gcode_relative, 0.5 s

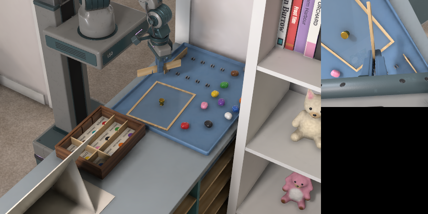R 428 -98 113, 0 1 -100, -83 55 1, 3. Base. Camera 1302 -1418 1291, -42 63 -65, 84 55 0

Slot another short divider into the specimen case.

G91 G1 X-0.8 Y-117.0 Z-0.3 A-0.6 B0.3 C-20.9 S0.0
